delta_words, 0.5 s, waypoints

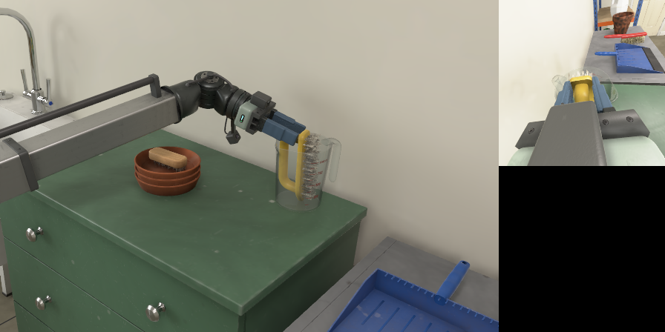R 122 432 1088, 88 28 -38, -39 0 -92, 39. Camera 591, 2 43 90, 100 -6 0

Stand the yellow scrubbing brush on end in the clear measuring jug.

R left 30 up 34 away 13 tipaway 0
